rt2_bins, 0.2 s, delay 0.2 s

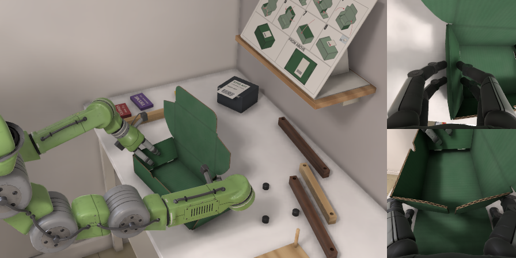R 621 -108 26, 0 76 -65, 100 0 0, 126, tips 18 -90 137, 18 90 136, -18 86 139, -18 -86 139. L 602 116 51, 57 -12 -81, -6 -99 11, 16, tips 19 16 147, 18 -16 147, -18 -16 147, -18 27 147. Base. Camera -39 -1045 1125, 46 66 -59, 82 -57 0

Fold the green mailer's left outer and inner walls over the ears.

0 128 128 128 128 128 128 0 128 128 128 128 128 128 128 128 128 128 128 128 128 128 128 128 128 128 255 128 121 122 128 136 120 128 137 120 128 120 122 128 128 128
